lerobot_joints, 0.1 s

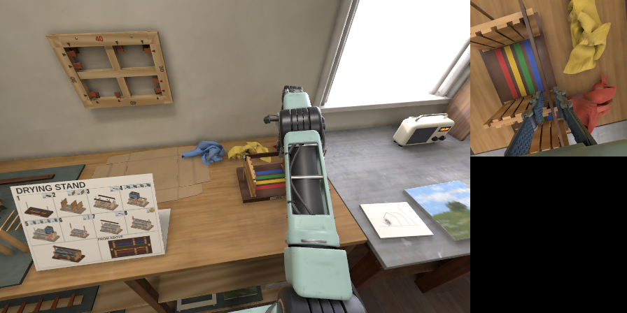R joints 12 67 -13 41 12 72 69, 689 -197 128, 0 0 -100, 100 -1 0, 24. Torso joints 452. Base. Camera 3 122 745, 74 -11 -67, -15 -99 0
{"j1.pos": 12.4, "j2.pos": 67.4, "j3.pos": -12.6, "j4.pos": 41.4, "j5.pos": 12.4, "j6.pos": 72.0, "j7.pos": 69.2, "grip.pos": 17, "t1.pos": 452.0, "forward.pos": 0.0, "left.pos": 0.0, "turn_left.pos": 0.0}

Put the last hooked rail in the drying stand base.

{"j1.pos": 12.3, "j2.pos": 66.8, "j3.pos": -12.6, "j4.pos": 41.3, "j5.pos": 12.4, "j6.pos": 72.7, "j7.pos": 69.2, "grip.pos": 17, "t1.pos": 452.2, "forward.pos": 0.0, "left.pos": 0.2, "turn_left.pos": 0.0}
